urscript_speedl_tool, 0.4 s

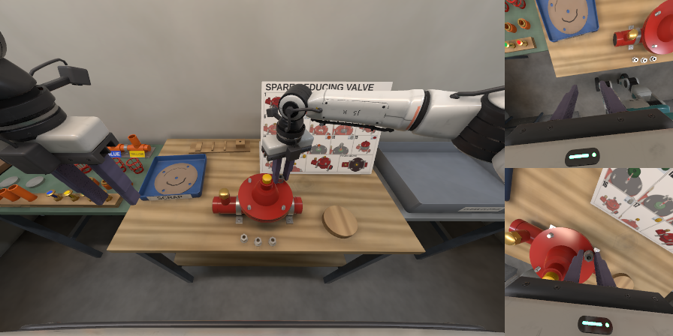R 93 434 349, 0 100 0, 94 0 33, 27. L -270 286 180, 0 100 0, 100 0 0, 55. Base. Head 0 48. Camera 563, 0 74 67, 100 0 0

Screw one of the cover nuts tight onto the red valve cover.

speedl(in_tool([0.000, 0.000, 0.000, 0.00, 0.00, -0.01]), a=5) # right
rq_move(255) # right
speedl(in_tool([0.000, 0.000, 0.000, 0.00, 0.00, 0.00]), a=5) # left
rq_move(146) # left
set_base([0.000, 0.000, 0.000])
set_head([0.00, 0.00])
